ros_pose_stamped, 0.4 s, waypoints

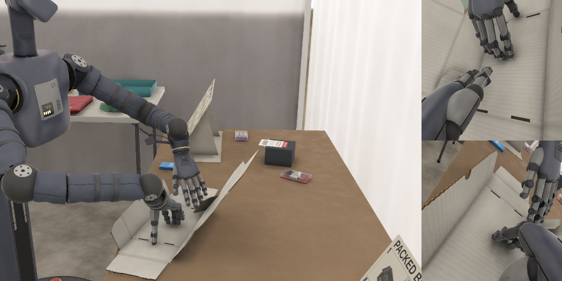R 551 -131 794, 1 2 -100, 3 100 3, 96, tips 16 -13 122, 21 106 124, 3 111 124, -13 107 122, -28 104 102. L 538 73 820, -9 11 -99, -62 77 14, 30, tips 55 -104 75, 27 -144 96, 5 -154 101, -18 -145 98, -40 -123 85. Base. Camera 1026 -1304 1516, -26 91 -33, 96 27 1
right_pose: {position: {x: 0.5507, y: -0.1313, z: 0.7941}, orientation: {x: 0.015, y: 1.000, z: 0.012, w: 0.006}}
right_gripper: {position: 0.0960}
right_thumb: {thumb_x: 0.0156, thumb_y: -0.0134, thumb_z: 0.1224}
right_index: {index_x: 0.0214, index_y: 0.1059, index_z: 0.1242}
right_middle: {middle_x: 0.0032, middle_y: 0.1113, middle_z: 0.1245}
right_ring: {ring_x: -0.0127, ring_y: 0.1067, ring_z: 0.1215}
right_little: {little_x: -0.0277, little_y: 0.1042, little_z: 0.1023}
left_pose: {position: {x: 0.5382, y: 0.0731, z: 0.8202}, orientation: {x: 0.334, y: -0.940, z: -0.068, w: 0.022}}
left_gripper: {position: 0.0301}
left_thumb: {thumb_x: 0.0551, thumb_y: -0.1038, thumb_z: 0.0745}
left_index: {index_x: 0.0272, index_y: -0.1438, index_z: 0.0964}
left_middle: {middle_x: 0.0052, middle_y: -0.1539, middle_z: 0.1013}
left_ring: {ring_x: -0.0178, ring_y: -0.1448, ring_z: 0.0978}
left_little: {little_x: -0.0404, little_y: -0.1225, little_z: 0.0849}
base: {forward: 0.0000, left: 0.0000, turn_left: 0.000}

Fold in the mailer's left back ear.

right_pose: {position: {x: 0.5483, y: -0.1327, z: 0.7813}, orientation: {x: 0.013, y: 1.000, z: -0.002, w: -0.002}}
right_gripper: {position: 0.0912}
right_thumb: {thumb_x: 0.0166, thumb_y: -0.0048, thumb_z: 0.1245}
right_index: {index_x: 0.0214, index_y: 0.1059, index_z: 0.1244}
right_middle: {middle_x: 0.0043, middle_y: 0.1016, middle_z: 0.1272}
right_ring: {ring_x: -0.0128, ring_y: 0.1065, ring_z: 0.1220}
right_little: {little_x: -0.0276, little_y: 0.1042, little_z: 0.1025}
left_pose: {position: {x: 0.5407, y: 0.0664, z: 0.8176}, orientation: {x: 0.348, y: -0.934, z: -0.072, w: 0.028}}
left_thumb: {thumb_x: 0.0551, thumb_y: -0.1037, thumb_z: 0.0746}
left_index: {index_x: 0.0272, index_y: -0.1435, index_z: 0.0966}
left_middle: {middle_x: 0.0055, middle_y: -0.1542, middle_z: 0.1010}
left_ring: {ring_x: -0.0179, ring_y: -0.1448, ring_z: 0.0979}
left_little: {little_x: -0.0404, little_y: -0.1226, little_z: 0.0848}
